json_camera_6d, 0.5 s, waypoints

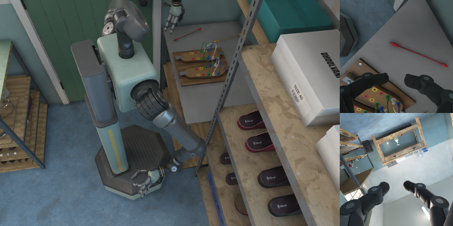R -202 389 1542, -94 30 -16, 31 61 -73, 22, tips 0 -21 145, 23 103 129, 0 19 147, -23 103 129. L 50 -584 1751, 6 52 85, 58 -71 40, 22, tips 0 21 129, 23 -102 129, 0 -19 130, -23 -103 129. Base. Camera 2089, 4 -54 -84
{"right": {"position": [-0.202, 0.389, 1.542], "rotation": [0.124, 0.737, 0.665, 0.313, 0.607, -0.731], "gripper": 0.022, "thumb": [0.000, -0.021, 0.145], "index": [0.023, 0.103, 0.129], "middle": [0.000, 0.019, 0.147], "ring": [-0.023, 0.103, 0.129]}, "left": {"position": [0.050, -0.584, 1.751], "rotation": [-0.810, -0.473, 0.348, 0.584, -0.708, 0.397], "gripper": 0.022, "thumb": [0.000, 0.021, 0.129], "index": [0.023, -0.102, 0.129], "middle": [0.000, -0.019, 0.130], "ring": [-0.023, -0.103, 0.129]}, "base": [0.000, 0.000, 0.000]}

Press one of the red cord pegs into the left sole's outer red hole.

{"right": {"position": [-0.202, 0.389, 1.542], "rotation": [0.124, 0.736, 0.666, 0.313, 0.608, -0.730], "gripper": 0.022, "thumb": [0.000, -0.021, 0.145], "index": [0.023, 0.103, 0.129], "middle": [0.000, 0.019, 0.146], "ring": [-0.023, 0.103, 0.129]}, "left": {"position": [0.051, -0.561, 1.784], "rotation": [-0.197, -0.796, 0.572, 0.973, -0.089, 0.211], "gripper": 0.023, "thumb": [0.000, 0.021, 0.129], "index": [0.023, -0.103, 0.129], "middle": [0.000, -0.019, 0.130], "ring": [-0.023, -0.104, 0.129]}, "base": [0.000, 0.000, 0.000]}
